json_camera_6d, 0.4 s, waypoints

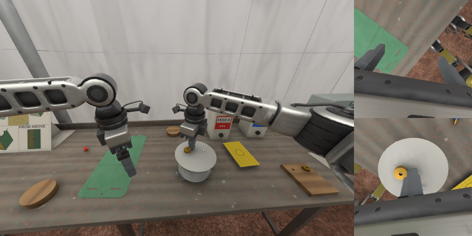R 58 111 460, 0 87 49, 51 -42 75, 0. L -147 117 360, 8 85 51, 44 43 -79, 110. Base. Camera 458, 0 -88 -48
{"right": {"position": [0.058, 0.111, 0.460], "rotation": [-0.859, -0.251, 0.446, 0.512, -0.424, 0.747], "gripper": 0.000}, "left": {"position": [-0.147, 0.117, 0.360], "rotation": [0.893, -0.291, 0.344, 0.443, 0.430, -0.787], "gripper": 0.110}, "base": [0.000, 0.000, 0.000]}

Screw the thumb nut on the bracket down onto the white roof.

{"right": {"position": [0.068, 0.117, 0.447], "rotation": [-0.907, -0.202, 0.370, 0.422, -0.442, 0.792], "gripper": 0.000}, "left": {"position": [-0.147, 0.117, 0.360], "rotation": [0.893, -0.291, 0.344, 0.443, 0.430, -0.786], "gripper": 0.110}, "base": [0.000, 0.000, 0.001]}
